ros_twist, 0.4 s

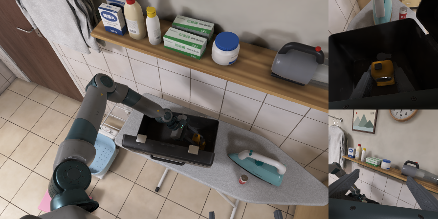R 479 -30 1602, 33 94 -7, 95 -32 4, 128. L 592 426 932, 55 -45 -70, -63 -78 0, 46. Camera 331 -66 2216, 10 50 -86, 94 -32 -7

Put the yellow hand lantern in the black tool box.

right_twist: {linear: {x: 0.000, y: 0.000, z: 0.000}, angular: {x: 0.00, y: 0.00, z: 0.00}}
right_gripper: {position: 0.128}
left_twist: {linear: {x: 0.000, y: -0.002, z: -0.003}, angular: {x: 0.00, y: 0.00, z: 0.00}}
left_gripper: {position: 0.035}
